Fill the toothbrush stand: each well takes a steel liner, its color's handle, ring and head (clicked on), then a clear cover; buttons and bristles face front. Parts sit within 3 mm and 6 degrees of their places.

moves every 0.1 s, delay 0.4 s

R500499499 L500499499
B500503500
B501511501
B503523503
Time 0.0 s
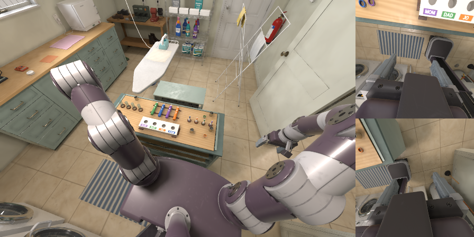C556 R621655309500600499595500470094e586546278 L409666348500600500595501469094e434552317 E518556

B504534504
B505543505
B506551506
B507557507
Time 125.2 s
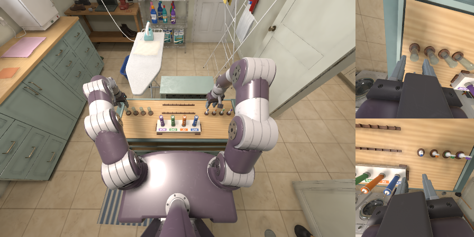C560 R559667372496600505597503523040e553559322 L396686386500600500600500500045e421591334 E500560

R551509512499507498500
R551511512499506498500
R549514512499506499500
R541522510500504499500
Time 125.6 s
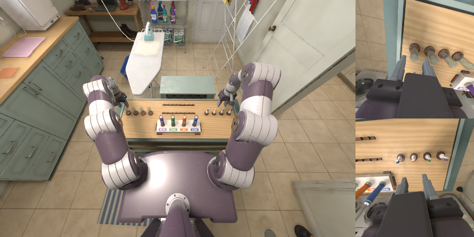C560 R580672378498600502599502512040e565567327 L396686386500600500600500500045e421591334 E500560

R533531507500503499500
R520529504
R508522501
R502512499
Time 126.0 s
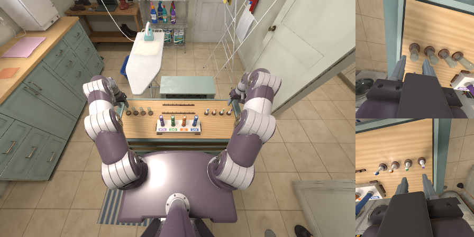C560 R601677384499600500600501503040e576579331 L396686386500600500600500500045e421591334 E500560

R500504498501500499500
hold
hold
hold
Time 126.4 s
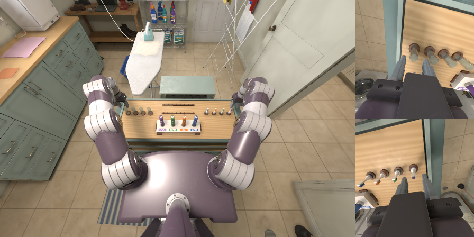C560 R608688386499600499600501501040e582593334 L396686386500600500600500500045e420591334 E500560

hold
R499499499
hold
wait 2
R498504498
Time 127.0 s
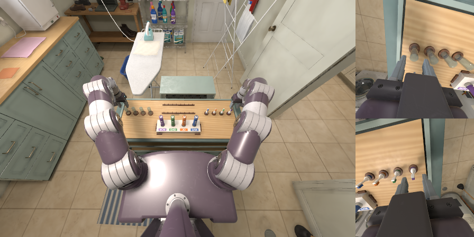C560 R609689386500600500600500501040e582593334 L396686386500600500600500500045e421591334 E500560

R497511497
R497520497
R498528498
R499532499
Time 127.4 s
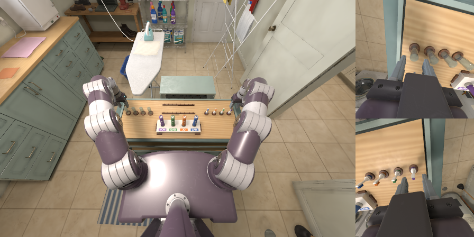C560 R608689386500600500600500501040e582593334 L396686386500600500600500500045e421591334 E500560

R500531499
R500523498
R500514498501500499470
R500506499
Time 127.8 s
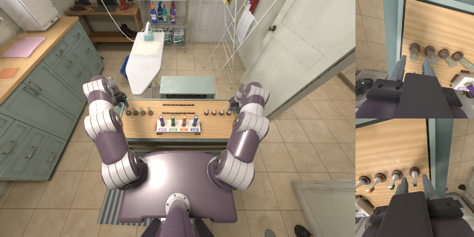C560 R607700385500600499600500501040e582600335 L396686386500600500600500500045e421591334 E500560

hold
hold
hold
hold
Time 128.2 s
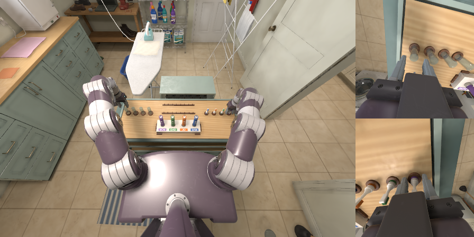C560 R607709385500600500600500501040e582609336 L396686386500600500600500500045e421591334 E500560

R499491499
R498481498
R492467497
R483457495
R473456493
